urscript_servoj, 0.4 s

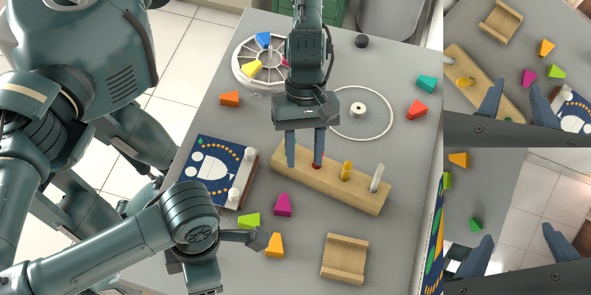R joints 116 74 -94 113 -76 103 9, 382 -344 962, 4 2 -100, 53 -85 1, 72. L joints 99 21 -90 99 93 -67 14, 465 -45 909, 18 -39 -90, -90 -43 0, 38. Torso joints 265. Base. Camera 537 -687 1830, -19 55 -82, 94 33 -1
servoj([2.0171, 1.2965, -1.6477, 1.9803, -1.3266, 1.7986, 0.1507]) # right
rq_move(88) # right
servoj([1.7202, 0.3748, -1.5725, 1.7231, 1.6157, -1.1694, 0.2441]) # left
rq_move(166) # left
set_torso([0.265])
set_base([0.000, 0.000, 0.0000])

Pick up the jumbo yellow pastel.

servoj([1.7472, 0.3822, -1.6261, 1.6013, 1.5521, -1.1682, 0.4247]) # left
